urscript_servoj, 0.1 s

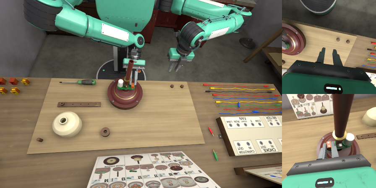R joints 105 6 -115 119 -133 89 120, 538 32 127, 77 -6 -63, -2 -100 6, 15. L joints 101 56 -92 119 98 -93 64, 494 246 192, 1 0 -100, 0 100 0, 26. Torso joints 575. Base. Camera 927 -46 694, -48 18 -86, 10 98 15
servoj([1.8267, 0.1125, -2.0051, 2.0714, -2.3288, 1.5490, 2.0966]) # right
rq_move(221) # right
servoj([1.7594, 0.9707, -1.6042, 2.0849, 1.7147, -1.6182, 1.1157]) # left
rq_move(195) # left
set_torso([0.575])
set_base([0.000, 0.000, 0.0000])

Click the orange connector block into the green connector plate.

servoj([1.8205, 0.1480, -1.9936, 2.0920, -2.3551, 1.5240, 2.1196]) # right
rq_move(255) # right
servoj([1.7603, 0.9723, -1.6038, 2.0878, 1.7147, -1.6185, 1.1172]) # left
set_base([0.000, 0.000, -0.0004])
